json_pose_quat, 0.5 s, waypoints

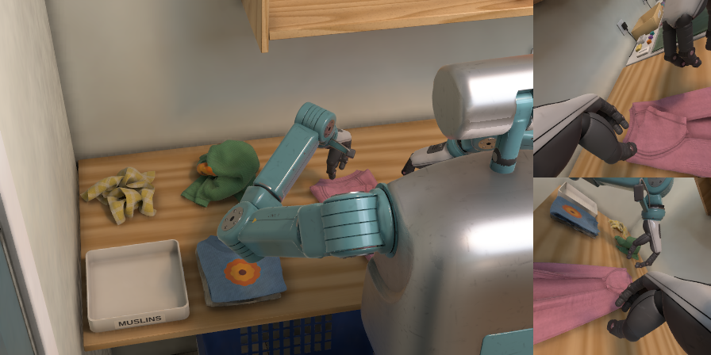R 417 -49 102, 0 0 -100, 63 77 0, 26, tips 15 26 124, 21 67 126, 4 68 125. L 526 121 103, 0 0 -100, -78 63 0, 27, tips 15 -26 124, 21 -68 126, 4 -68 125. Base. Camera -805 561 1234, 75 -16 -64, -20 -98 1
{"right": {"position": [0.417, -0.049, 0.102], "rotation": [0.001, -0.337, -0.942, 0.000], "gripper": 0.026, "thumb": [0.015, 0.026, 0.124], "index": [0.021, 0.067, 0.126], "middle": [0.004, 0.068, 0.125]}, "left": {"position": [0.526, 0.121, 0.103], "rotation": [0.001, -0.431, 0.903, -0.001], "gripper": 0.027, "thumb": [0.015, -0.026, 0.124], "index": [0.021, -0.068, 0.126], "middle": [0.004, -0.068, 0.125]}, "base": [0.000, 0.000, 0.000]}

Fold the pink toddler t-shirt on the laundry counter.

{"right": {"rotation": [0.000, -0.336, -0.942, 0.000]}, "left": {"position": [0.526, 0.120, 0.103], "rotation": [0.002, -0.430, 0.903, -0.001]}, "base": [-0.037, -0.024, 0.143]}
